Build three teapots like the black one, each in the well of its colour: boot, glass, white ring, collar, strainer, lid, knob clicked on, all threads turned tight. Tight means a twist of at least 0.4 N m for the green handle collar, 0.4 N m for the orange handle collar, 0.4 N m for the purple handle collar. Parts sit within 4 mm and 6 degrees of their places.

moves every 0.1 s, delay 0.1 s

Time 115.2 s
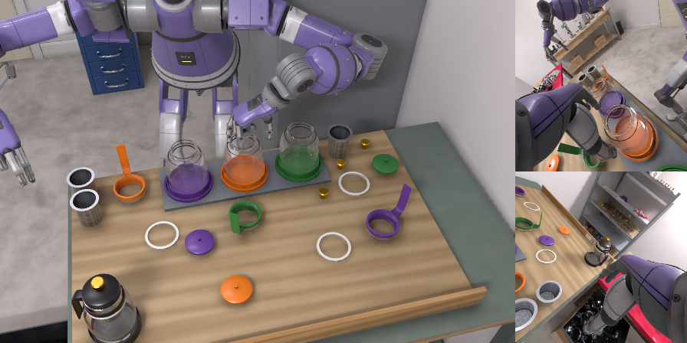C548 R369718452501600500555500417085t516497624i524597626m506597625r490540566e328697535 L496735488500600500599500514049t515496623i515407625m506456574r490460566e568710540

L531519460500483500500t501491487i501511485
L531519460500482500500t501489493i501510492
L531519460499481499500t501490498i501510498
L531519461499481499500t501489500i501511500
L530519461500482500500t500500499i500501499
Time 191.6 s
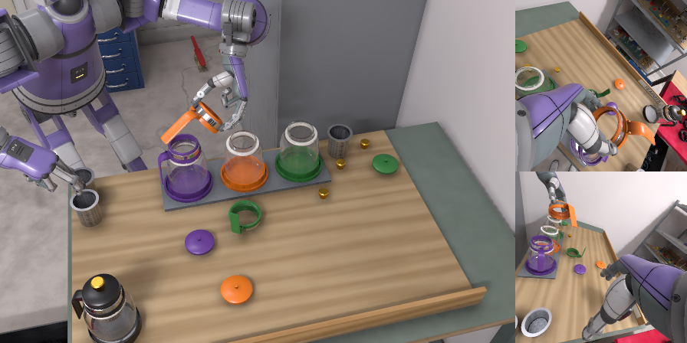C548 R394713433505599511597498475096t515490624i523603625m507604626r490540566e301684453 L474707482431560459427441535068t517495625i523411625m505412625r490457555e491709573

R487519500492496504500 L516509513513505475500
R495508500 L515511513513505475500t502444483e503479501
L515514513512505476500e503479505
L515517513511506475500e502487505
R500500500 L515524513511506475500
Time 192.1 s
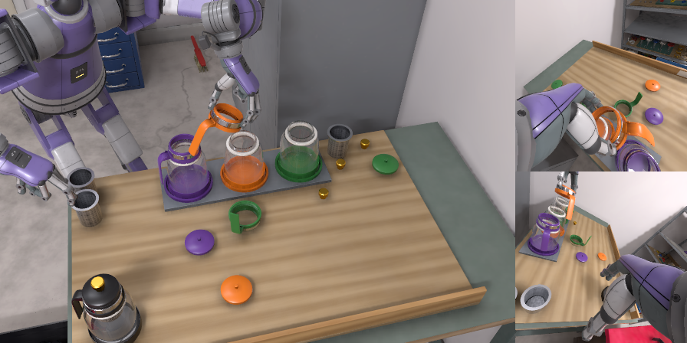C548 R389719432500600501598500480096t515490624i523603625m507604626r490540566e296687456 L484715490465592483410471532068t515495625i523412625m505412625r490457555e492698573

L513531512510505476500
L509534510508504480500
L505530506505503487500
L502521502503501493500
L500509500
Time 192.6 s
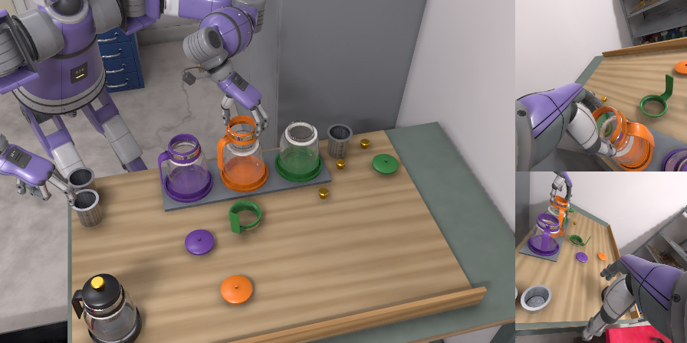C548 R389719432500600501598500480096t515490624i523603625m507604626r490540566e296688456 L491731496499600499407499537068t515495625i523412625m505412625r490457555e492701575

hold
hold
L500504500500500501500
L500509500501500502500
L500510501
L500508500
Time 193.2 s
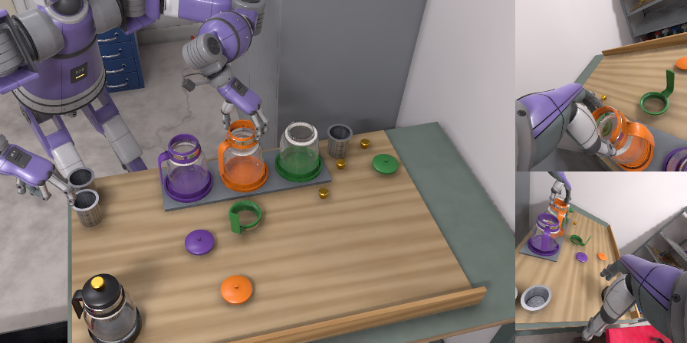C548 R389719432500600501598500480096t515490624i523603625m507604626r490540566e296688456 L491734496499600500407499537068t515495625i523412625m505412625r490457555e492702575

L500508500
L500508500
L500505500
hold
hold
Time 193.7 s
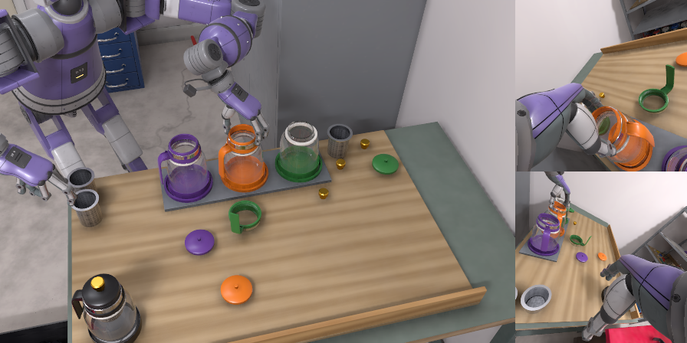C548 R389719432500600501598500480096t515490624i523603625m507604626r490540566e296688456 L491738496499600500407499537068t515495625i523412625m505412625r490457555e492704576

L500504500500519500500e502496518
L500505500500538500500e502495534
L500507501500545501500e500498537
L500509501500545501500e499499532
L500509501501545500500
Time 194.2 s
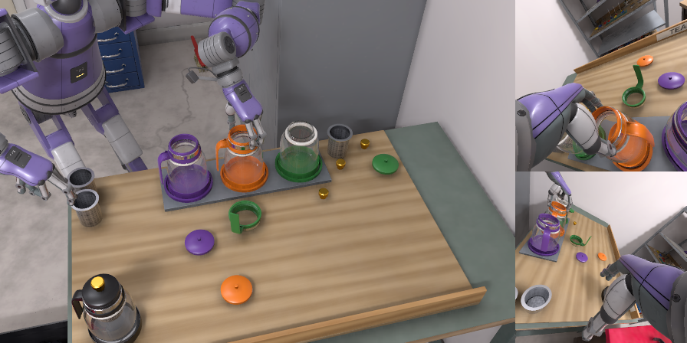C548 R389719432500600501598500480096t515490624i523603625m507604626r490540566e296687456 L491738496499600501438499578068t515495625i523412625m505412625r490457555e492702586

L500509501501545500500
L500509501501545501500i498530496
L500509502501545501500
L500508501501545501500
L501508501501545501500
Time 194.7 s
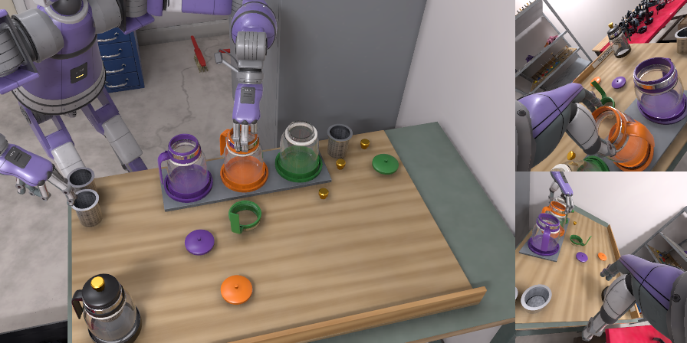C548 R389719432500600501598500480096t515490624i523603625m507604626r490540566e296688456 L491738496501600501515499599068t515495625i523412625m505412625r490457555e492702592

L501508501501545500500
L500508501501544500500
L500508501501546500500e498500462
L501508501501546500500e496497459
L501508501501545500500e493496457
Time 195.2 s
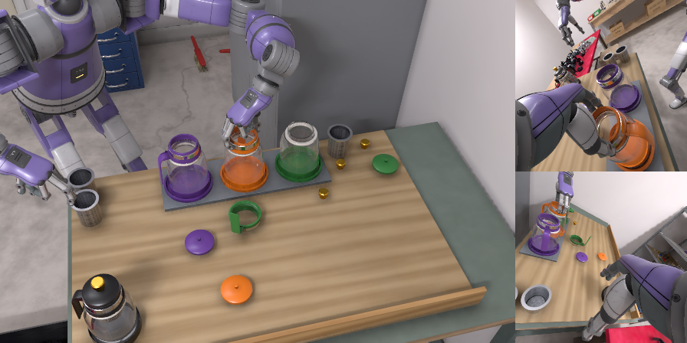C548 R389719432500600501598500480096t515490624i523603625m507604626r490540566e296688456 L490738495501600500584499555068t515495625i523412625m505412625r490457555e492704576

L501508501501545500500e491494455
L501508501501546500500e489490456
L500507501501542499500e489487465
R501500500 L501507501501526499500e493490480
L501507501501510500500e497496492
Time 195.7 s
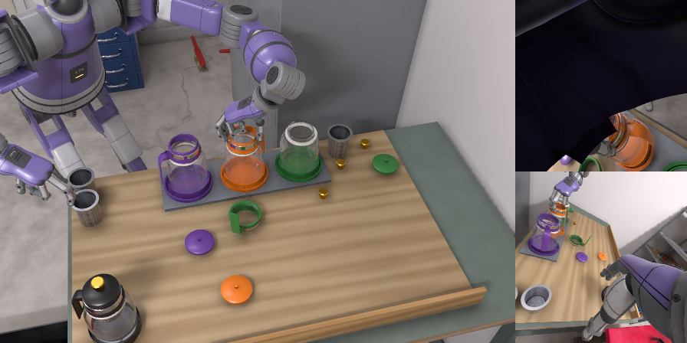C548 R389719432500600501598500480096t515490624i523603625m507604626r490540566e296687456 L490738495501600499598498480068t515495625i523412625m505412625r490457555e487698555

hold
hold
L501503501501499499500t504456491i499522498m500521496
L501500501501498499500t501484499i500508500m500508499
L501500501500498500500t500501500i500499500m500499500
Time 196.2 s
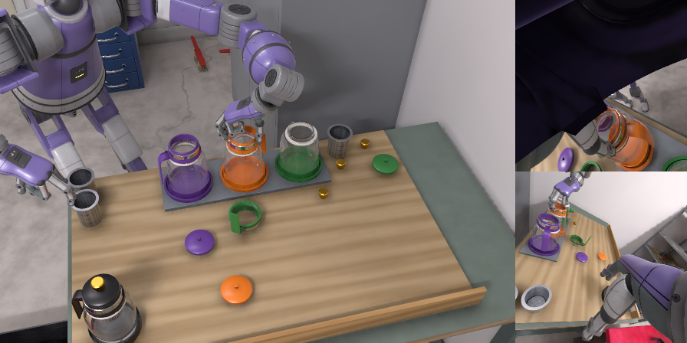C548 R389719432500600501598500480096t515490624i523603625m507604626r490540566e296687456 L490738496502600500597498477068t514495625i524412625m505412625r490457555e487696553

L501500501t500501500e502496501
L502496500500500501500t500501500i499498500m500499500e500493499
L503493500500497501500t501501500i500498500m500498500e501492500
L501495500500479501500t501504499i500495500m500495500r500501502e507498518
L501499501500461500500t501509499i500490500m501489500r500501505e513504538
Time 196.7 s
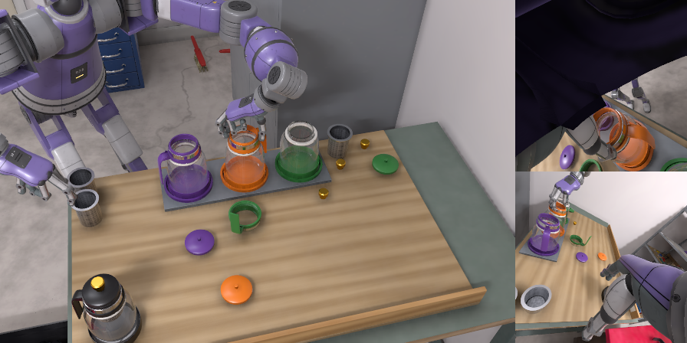C548 R389719432500600501598500480096t515490624i523603625m507604626r490540566e296688456 L491736496500600500599500485075t514499624i524408625m505409625r490457555e487694553

L501500502500453500500i500489500m501489500r500503506
L500499502500450500500t500504500i500495500m501494500r500502506
L499499501500450501500t500500501i500501500m501500500r500501505
L499500501499450501500i500504500m500503500r500500504
L500500501499450500500t500498501m500503500
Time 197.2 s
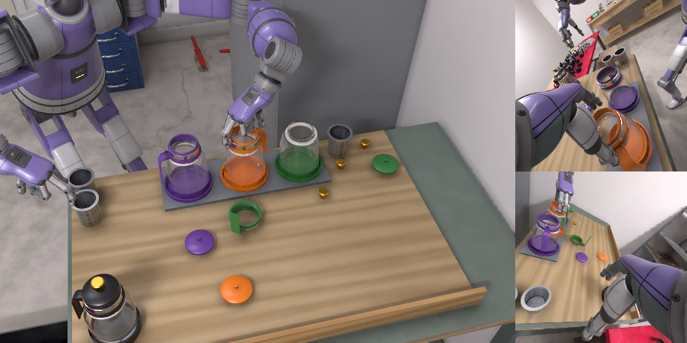C548 R389719432500600501598500480096t515490624i523603625m507604626r490540566e296688456 L491736496501600501580499560093t515507624i524399625m506398625r490460564e493696577

L500500501499449500500m500502500
L499500500499451500500t500499500
L498500500499452500500e498490518
L498500500499453500500
L499500500499453500500
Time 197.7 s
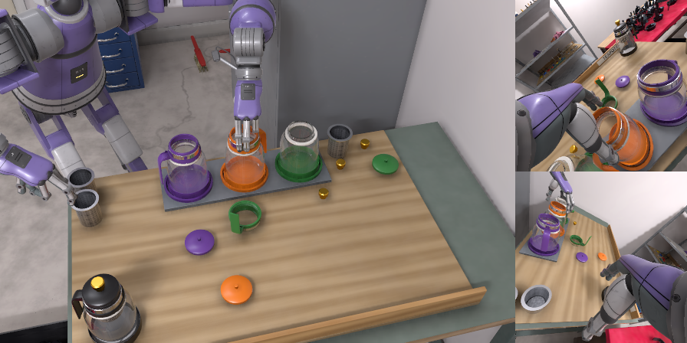C548 R389719432500600501598500480096t515490624i523603625m507604626r490540566e296688456 L491736497501600500492500600089t515505624i524401625m506401625r490460566e492694594

L500500499500452500500
L500499499500452500500
L500503499499467500500e502499480
L500507499500486500500
hold
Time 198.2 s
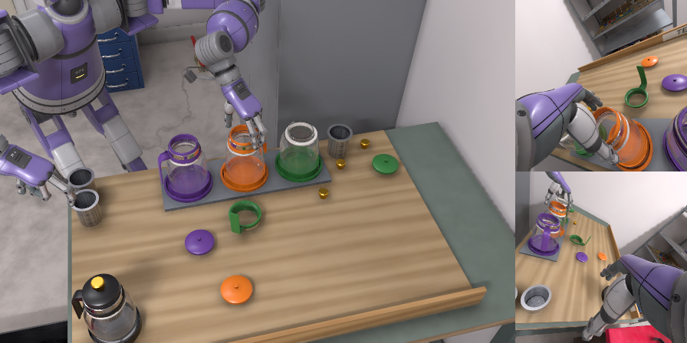C548 R389720432500600501598500480096t515490624i523603625m507604626r490540566e296688456 L490737496500600499427500568089t515505624i524401625m506401625r490460566e493693587

L500502500
hold
hold
Lt500499500i500502500m500502500
Lt500495500i500505500m500505500
Li500505500m500505500
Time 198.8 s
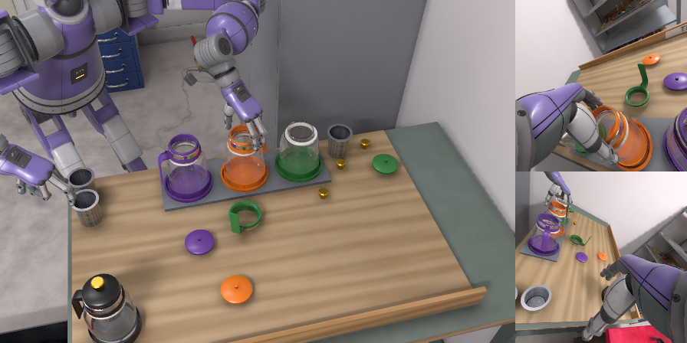C548 R389719432500600501598500480096t515490624i523603625m507604626r490540566e296688456 L490738496500600500426500568087t515504624i524403625m506402625r490460566e493693586

Lt500496500i500505500m500505500
Lt500496500i500505500m500505500
Lt500496500i500506500m500501500
Lt500496500i500506500m500499500
Lt500496500i500503500m500503500
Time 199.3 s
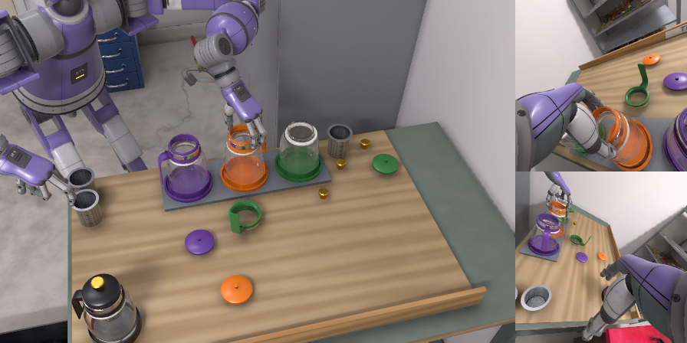C548 R389719432500600501598500480096t515490624i523603625m507604626r490540566e296688456 L490738496500600500426500568074t515498624i524410625m506408625r490460566e493693586

Lt501473498i499514500m500514499r500500498
Lt503452491i498524498m500524496r500500497
L500500500500501500500t505443484i498531496m499528494r500500497
L501502501500514500500r500500497
L501504501500531500500t505443482i497533495m500530493r500500497
L501506501500540500500r500500497
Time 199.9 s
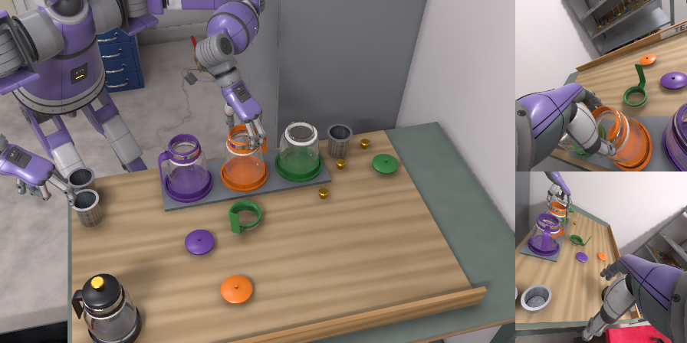C548 R389719432500600501598500480096t515490624i523603625m507604626r490540566e296688456 L490738496500600500433500574068t515494625i524411625m505410625r490460562e493693588

L501508501500542500500r500499497
L502509501500543500500e498502510
L502509501500543501500r500499498e500501500
L502509501500544501500
L502510501500542500500i497532496r500499498
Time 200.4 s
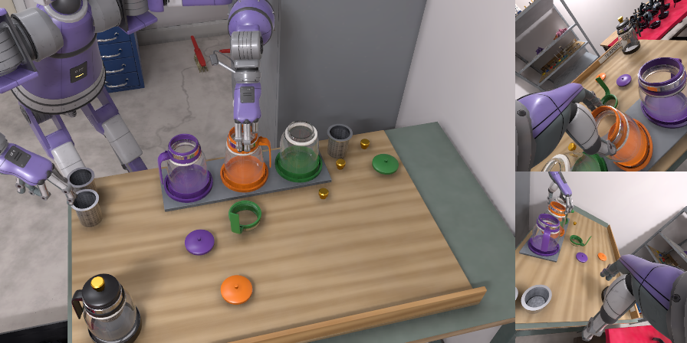C548 R389719432500600501598500480096t515490624i523603625m507604626r490540566e296687456 L491739496500600500505500600068t515494625i524411625m506410625r490459558e492693594

L502511500500543500500
L502513500500543500500
L502513500500544501500
L502514500501543501500e497505459
L501514500501544500500e494503458
